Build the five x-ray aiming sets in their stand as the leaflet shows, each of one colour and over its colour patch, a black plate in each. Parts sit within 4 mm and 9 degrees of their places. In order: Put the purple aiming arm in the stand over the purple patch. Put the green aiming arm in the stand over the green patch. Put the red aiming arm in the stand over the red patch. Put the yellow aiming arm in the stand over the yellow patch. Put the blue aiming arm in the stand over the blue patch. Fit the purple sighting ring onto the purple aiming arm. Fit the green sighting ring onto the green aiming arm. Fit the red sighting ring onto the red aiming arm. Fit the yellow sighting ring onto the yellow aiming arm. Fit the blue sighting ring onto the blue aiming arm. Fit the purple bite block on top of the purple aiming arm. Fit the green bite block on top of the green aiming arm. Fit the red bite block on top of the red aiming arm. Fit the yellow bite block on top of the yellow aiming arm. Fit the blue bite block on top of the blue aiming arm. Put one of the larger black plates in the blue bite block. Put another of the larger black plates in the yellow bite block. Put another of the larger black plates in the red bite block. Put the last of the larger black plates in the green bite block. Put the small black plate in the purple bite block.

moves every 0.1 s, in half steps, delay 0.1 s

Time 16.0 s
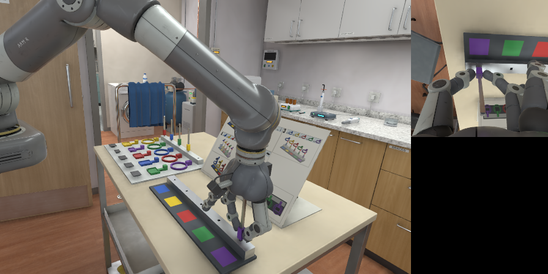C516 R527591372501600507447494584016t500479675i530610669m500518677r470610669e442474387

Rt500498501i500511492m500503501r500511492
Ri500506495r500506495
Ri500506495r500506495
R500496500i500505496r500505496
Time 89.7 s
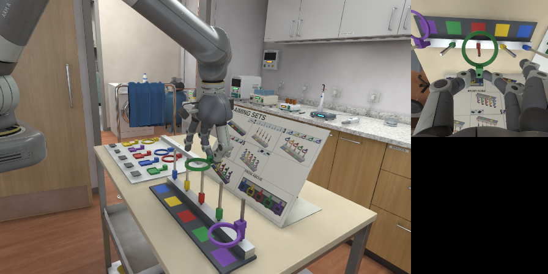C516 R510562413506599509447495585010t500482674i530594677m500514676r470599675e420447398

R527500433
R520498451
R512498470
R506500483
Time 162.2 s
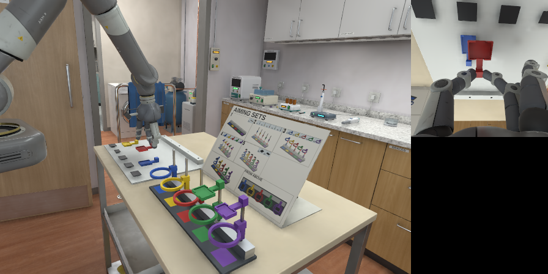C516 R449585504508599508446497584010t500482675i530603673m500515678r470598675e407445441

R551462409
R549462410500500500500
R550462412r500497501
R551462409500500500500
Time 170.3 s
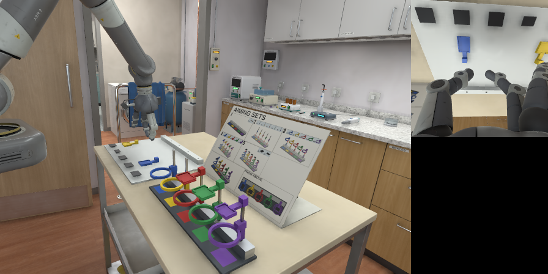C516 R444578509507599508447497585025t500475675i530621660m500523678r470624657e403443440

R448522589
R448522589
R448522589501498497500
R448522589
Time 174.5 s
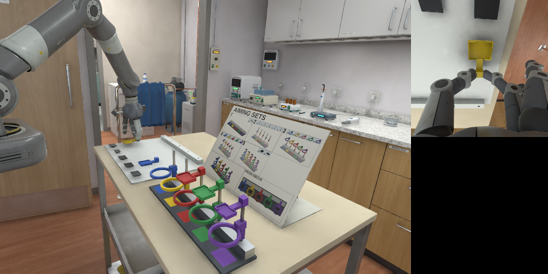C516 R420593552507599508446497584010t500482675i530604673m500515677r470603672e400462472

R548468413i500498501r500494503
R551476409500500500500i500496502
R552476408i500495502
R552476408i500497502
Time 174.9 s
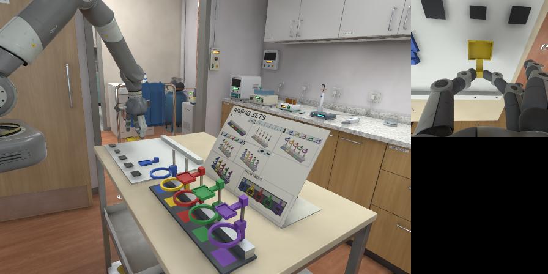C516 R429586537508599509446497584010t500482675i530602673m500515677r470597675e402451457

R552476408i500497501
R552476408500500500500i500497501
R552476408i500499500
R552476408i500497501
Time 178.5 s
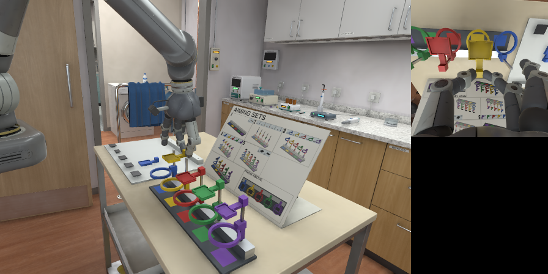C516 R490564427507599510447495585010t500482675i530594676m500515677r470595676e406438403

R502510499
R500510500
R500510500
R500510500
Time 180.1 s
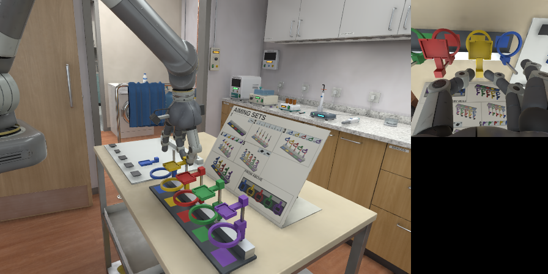C516 R490569427506599511448494585021t500477675i530601673m500521678r470600674e410440402

Ri500517488r500516489
Ri500511491r500513490
Ri500507494r500511491
hold
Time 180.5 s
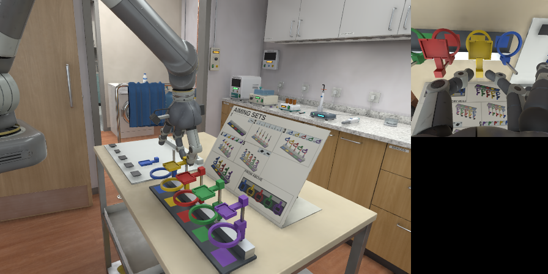C516 R490569427506599511448494585024t500475676i530621660m500523678r470620661e410440402

hold
R498486501i500501499
R499470503r500501499
R494452510
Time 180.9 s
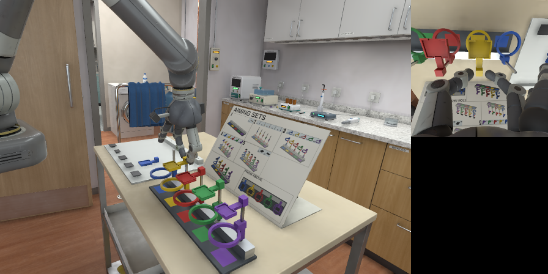C516 R490567427506599511448494585024t500475676i530624657m500523678r470624657e409440402

R488446523
R476464547
R465492570498500501500
R460514585
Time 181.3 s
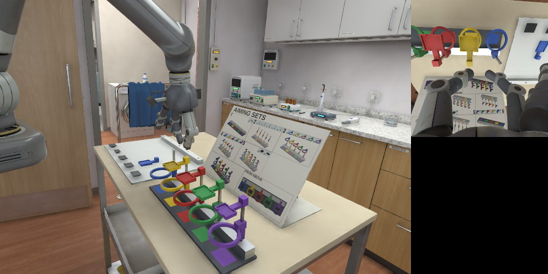C516 R486559434506599510448494585024t500475676i530624657m500523678r470625657e402437405

R455522589
R454528588499498498500
R454532588
R456540587
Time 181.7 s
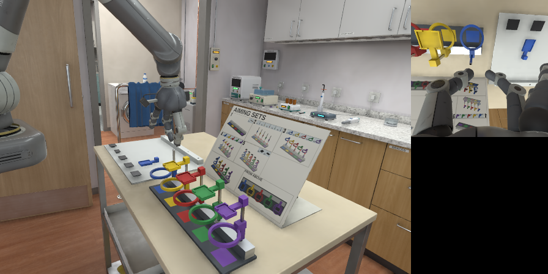C516 R478563451507599509447496585024t500475676i530624657m500523678r470625657e401436411

R459546583500500500500
R457548581
R459548583499500498500
R459548583
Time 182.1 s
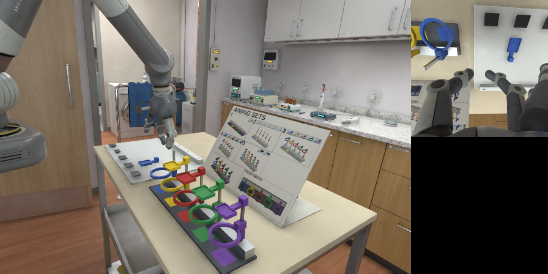C516 R469573470507599508447496585024t500475676i530624657m500523678r470625657e405438419

R457548581500498500500
R461544575
R465540567
R473532553
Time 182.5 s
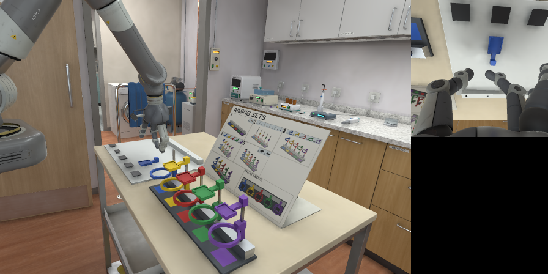C516 R459584490507599507447497585024t500475676i530624657m500523678r470625657e410443431

R481522539
R487514524
R492508514
R497502507
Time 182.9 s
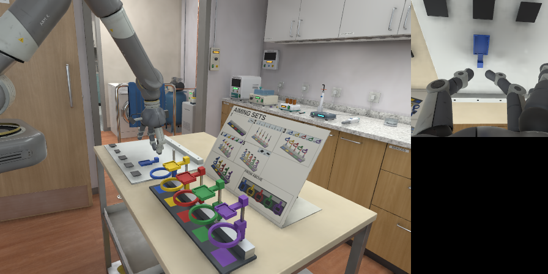C516 R455589498507599508447497584024t500475676i530624657m500523678r470625657e411447438

hold
hold
R499514498
R499528498
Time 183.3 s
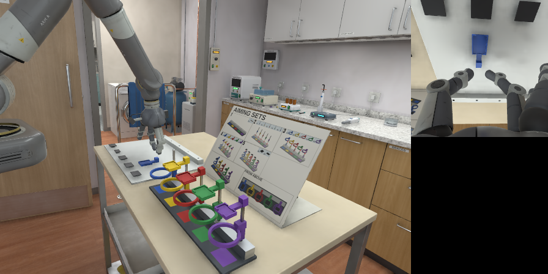C516 R455589498507599508446497584024t500475676i530624657m500523678r470625657e412447439

R500538500
R500540500
R498530501t500503499i500499501m500494498r500498502
R498518501t500502500i500501500m500498500r500500501
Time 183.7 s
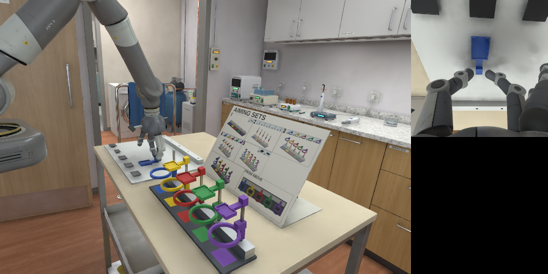C516 R454598498507599508447497584024t500475675i530624657m500523678r470625657e415451442

Rt500504499i500498502m500493498r500498502
R501502497t500509498i500493506m500487496r500493506
Rt500501500i500499500m500498500r500499500
R500500500t500506499i500497502m500492498r500501499
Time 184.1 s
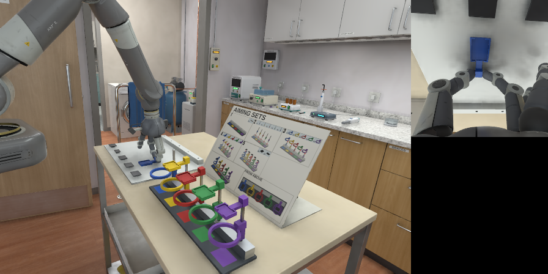C516 R454599498507599508446497584012t500479675i530621660m500515676r470619662e416452443

Rt500513495i500494504m500481492r500501499
Rt500520491m500471485r500497502
Ri500492506r500494504
Rt500520491i500492505m500471485r500495504
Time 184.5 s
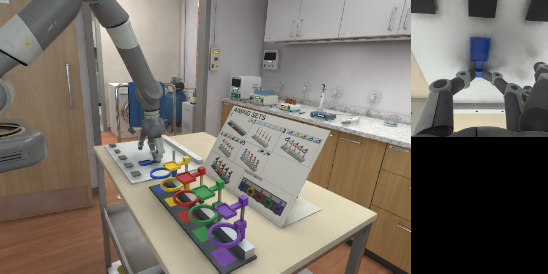C516 R454599498507599508446497584010t500481674i530615664m500514676r470614666e416452443

Rt500520492i500492505r500498501
Ri500492505r500500499
Ri500493504
Ri500494504r500502498
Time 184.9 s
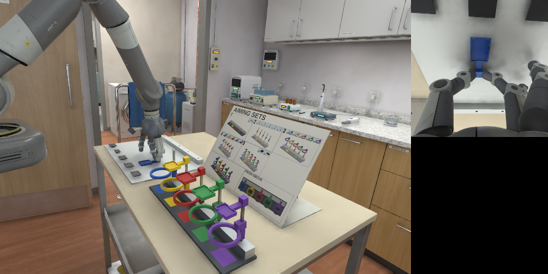C516 R454599498507599508446497584009t500481674i530607670m500514676r470605672e416452443

R501492497i500494504
R501478495i500494503r500505497
R508460482i500493504
R517442462
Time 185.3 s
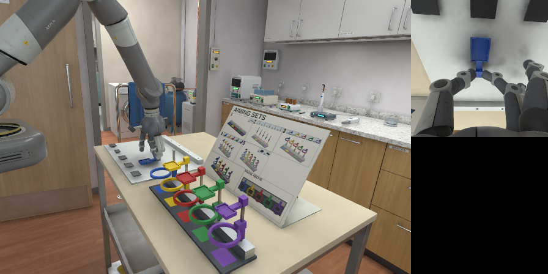C516 R455596497507599508446497584009t500481675i530599674m500514676r470604673e415450442

R526436442502500499500
R533440427
R537446417
R539448416503500501500
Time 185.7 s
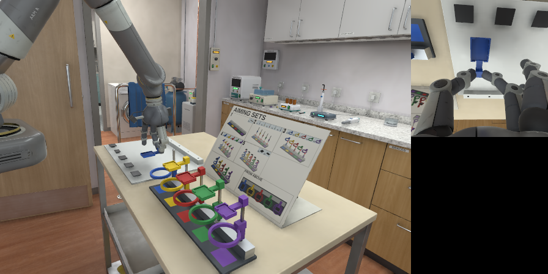C516 R461583483508599509446497584009t500481675i530596676m500514676r470608670e410443429

R538448415
R539448414502500499500
R537450417
R535454421500500500500
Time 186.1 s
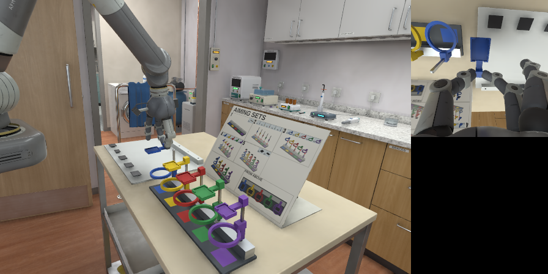C516 R469571464509599511446495584009t500481675i530595676m500514676r470608670e403437416

R531460435
R522470452500500500500
R514480468
R509488480
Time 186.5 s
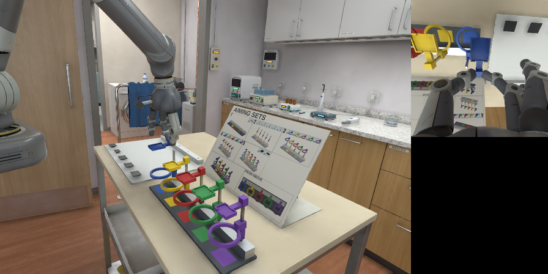C516 R475563451509599512446495584009t500481675i530595676m500514676r470608670e398435410

R506494490
R502498496
hold
hold
R501500497
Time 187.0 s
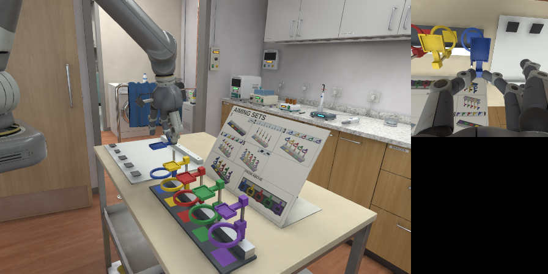C516 R476562449509599511446495584009t500481675i530595676m500514676r470608670e397434410

R503502493
R505504492
R505504492498502501500
R505504492
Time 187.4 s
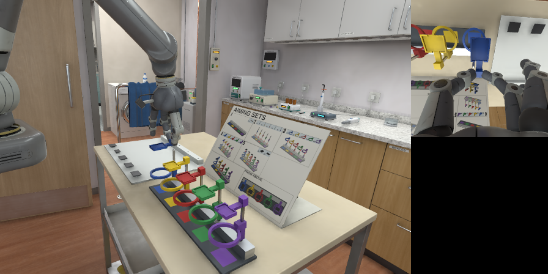C516 R476562448509599511446495584009t500481675i530595676m500514676r470608670e398435409

R505504492498500501500
R505504492
R505504492497500499500
R503504493
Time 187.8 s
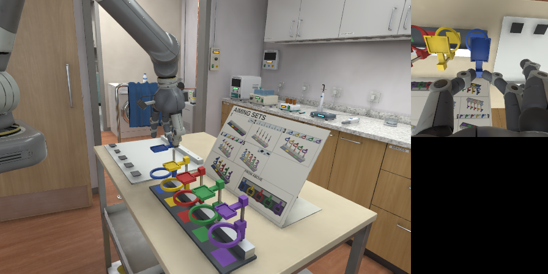C516 R478563446508599510447496584009t500481675i530595676m500514676r470608670e399435409

R502506496
R501510497
R500512500
R500510500
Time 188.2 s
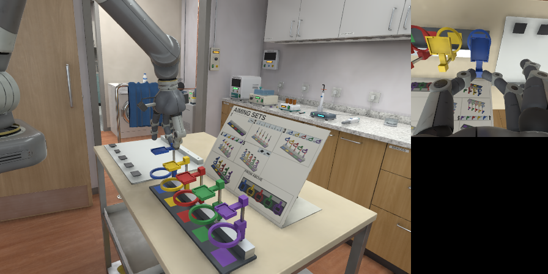C516 R478565446508599509447497584009t500481675i530595676m500514676r470608670e400436409

R500508500
R500510500
R500510500
R500510500
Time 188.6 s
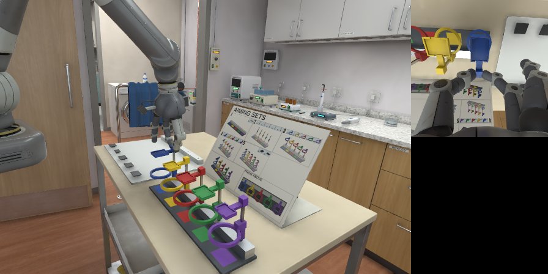C516 R478567446508599509447497584009t500481675i530595676m500514676r470608670e402436409

R500510500
R500508500t500510496m500485494
Rt500501500m500499500
Rt500498500m500501500
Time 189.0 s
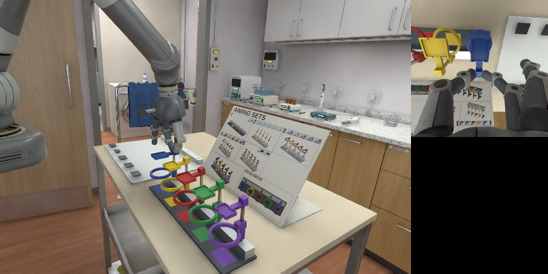C516 R478569446508599509446497584010t500481675i530595676m500515676r470608670e403437409

Rt500497500m500502500
Rt500497500m500502500
Rm500501500
hold
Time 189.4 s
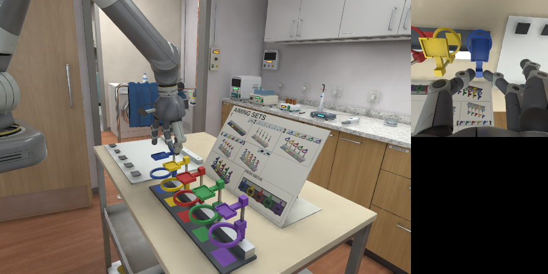C516 R478569446508599509447497584016t500478675i530595676m500517677r470608670e403437409

Rt500499500i500511494m500503500r500506496
Rt500498501i500517491m500504501r500511491
Ri500517490m500504501
Rt500498501i500516489m500503501r500506495
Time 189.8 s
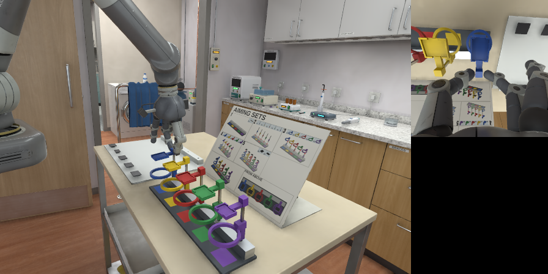C516 R478569446508599509447497584020t500477675i530607670m500520677r470612667e403437409

Ri500512491r500506495
Ri500511491r500513489
R500492500t500499500m500501500
R500480500
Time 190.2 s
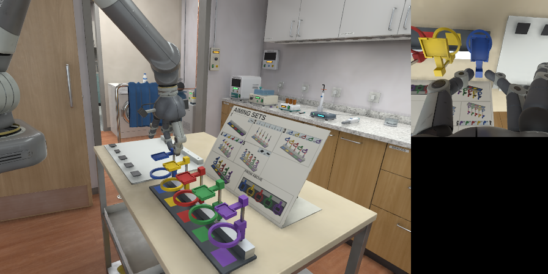C516 R478569446508599509447497584023t500476676i530622659m500522678r470617664e403437409

R500468500i500504496r500505496
R500460500r500504496
R500462500r500502498
R500476500
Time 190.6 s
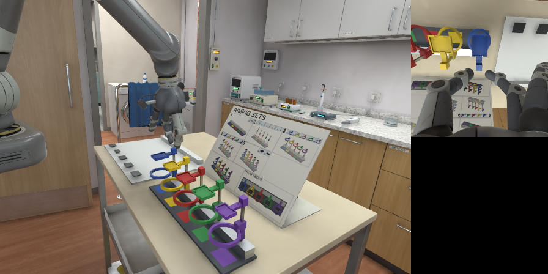C516 R478562446509599509447497584024t500475676i530621660m500523678r470624658e399435409

R500488500
R500496500
hold
hold
Rt500496501m500504501
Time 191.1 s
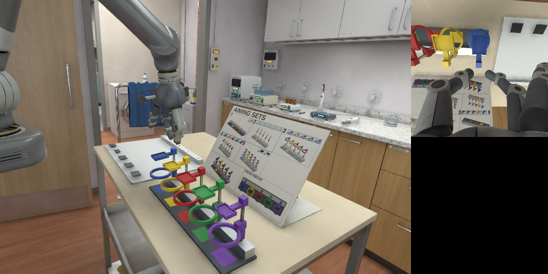C516 R478559446509599509446497584024t500475676i530621660m500523678r470625657e397434409

Rt500480506m500520505
Rt500456507m500542506
Rt500440500m500558500
Rt500448495i500503497m500546496
Rt500467493m500531494
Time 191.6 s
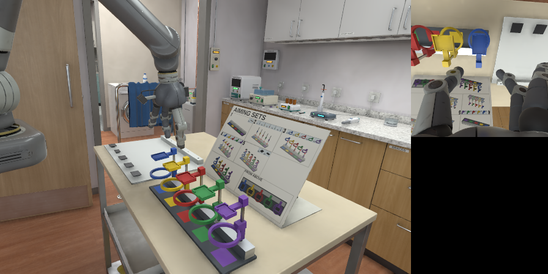C516 R478559446509599509447497584095t500441683i530621660m500559684r470625657e397434409

Rt500484495
Rt500493497i500503497
hold
R496500505t500506499i500505496m500492500
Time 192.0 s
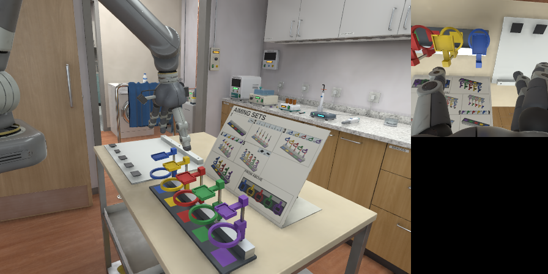C516 R478559446509599509447497584152t500409677i530620661m500590678r470625657e397434409

R488500514t500511500m500488500
R470502532t500511499
R452502552498500501500t500509499m500491499
R441504565t500507499m500490499
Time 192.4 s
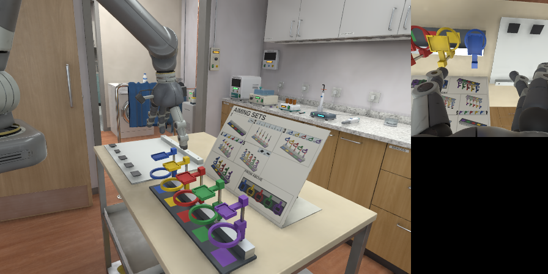C516 R475560449508599509447497584138t500418677i530622659m500579679r470625657e395434410

R435508574499500503500t500507500m500490500
R433512575498500504500t500507500m500489500
R432518573t500507500m500488500
R433526575499500503500t500507500m500489500
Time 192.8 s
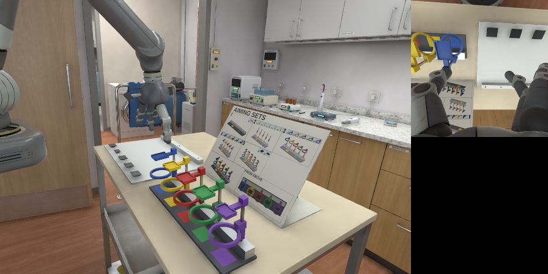C516 R461561465507599507447498585119t500426676i530623659m500568678r470625657e391433415

R432530573499500503500t500508500m500489500
R434532572498500504500t500508500m500488500
R435532571t500509500m500488499
R436532573498498501500t500509500m500488494
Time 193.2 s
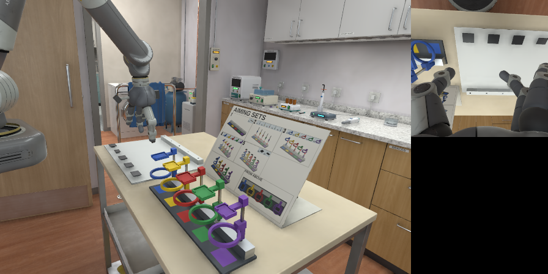C516 R446568481505600505447498585097t500434676i530623659m500554678r470625657e393434422

R434532572499498503500t500509500m500488488
R435532574499500503500t500509499m500487483
R435532574499500503500t500509499m500490487
R434532572499498503500t500509498m500497493
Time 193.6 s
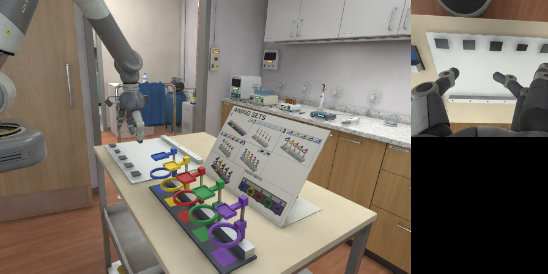C516 R432575497504600504447499585071t500443676i530623659m500537667r470625657e396437431

R434530572499498503500t500512491m500498498e516526554
R434530572499500503500t500512487e513528557
R435532571499500503500t500513484e506530561
R435532571t500510492m500497499e501532564
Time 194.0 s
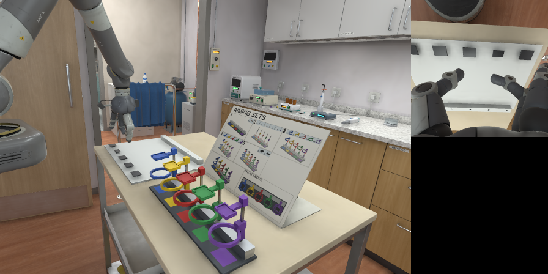C516 R419581511502600502447499585055t500454672i530623659m500533660r470625657e400443444

R434532572498500501500t500505501i500499501m500490496r500495504
R436530568t500497502i500502498m500500501r500499500
R442528563501498502500t500499497m500502501r500501499
R452524552501498502500t500501495
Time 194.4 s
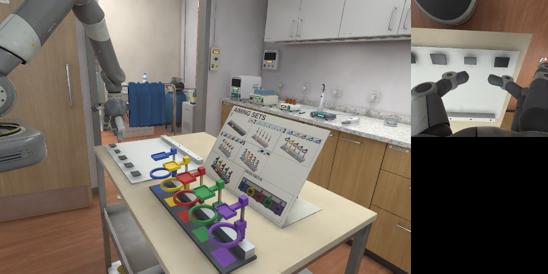C516 R403589529501600500447501585038t500465662i530622659m500526658r470622659e399450459

R465518539t500501499i500501499m500497499r500501500
R476514526t500505500i500498502m500489495r500494505
R486508515t500499500i500502498m500499500r500499501
R493504509t500501499i500504496m500505502r500501499
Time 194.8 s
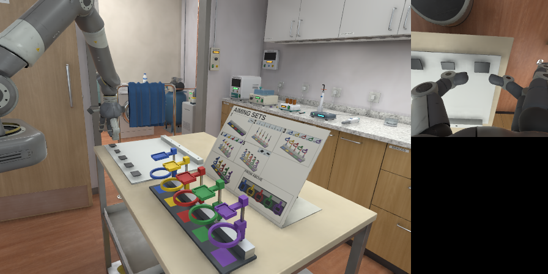C516 R395593538500600499446501584041t500465659i530622660m500529659r470625657e397456468

R498500504t500499499i500504496m500508503
Ri500505496
hold
hold
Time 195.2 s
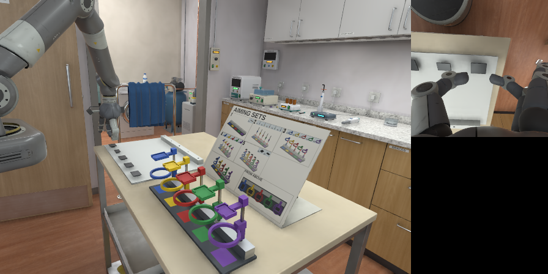C516 R393594540500600500446500584042t500466658i530622660m500531660r470625657e396456468

R500512500i500501499
R500524500
R502534499
R502534499
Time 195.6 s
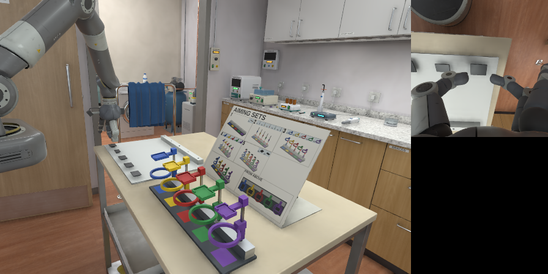C516 R393597540500600500446500584042t500466658i530625656m500532660r470625657e397458470

R500526500
R500516500
R500506500
hold
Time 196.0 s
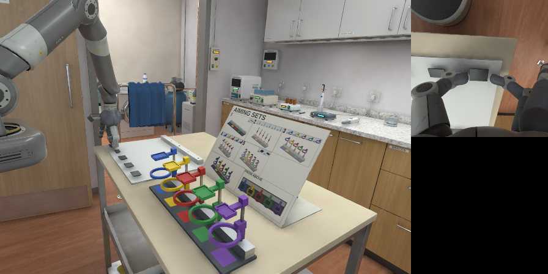C516 R393603540500600500446500584043t500466658i530625657m500532660r470625657e398461473

hold
Rt500506500m500495500
hold
Rt500506500m500495500
Rt500504500m500495500
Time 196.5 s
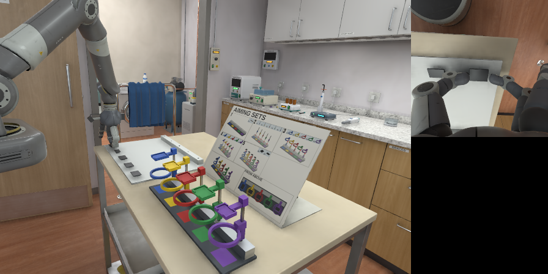C516 R393603540500600500446500584036t500469658i530625657m500529660r470625657e398461473

Rt500503500m500495500
Rt500499499i500499501m500497498r500499501
Rt500501498i500495504m500494497r500495505
Rt500503497i500493506m500492496r500493506
Ri500493506m500493497r500493506
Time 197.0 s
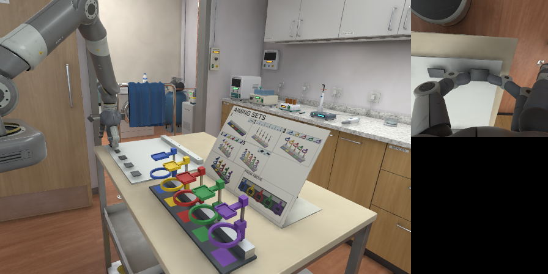C516 R393603540500600500446500584033t500470658i530624658m500526660r470624658e398461473

Rt500506498i500492506m500492497r500492506
Ri500492506r500492506
Ri500492506r500492506
Ri500492505r500492505
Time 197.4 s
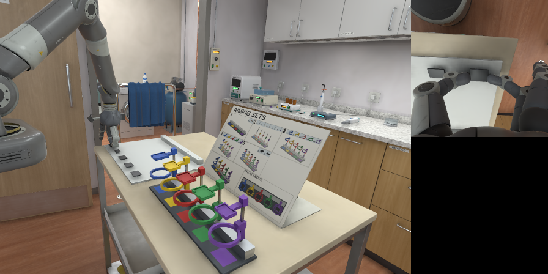C516 R393603540500600500446500584033t500470658i530614665m500526660r470614665e398461473

R499492498i500492505r500492505
R501478497i500492505
R511460487500504500500i500492504r500493504
R524444470500508500500
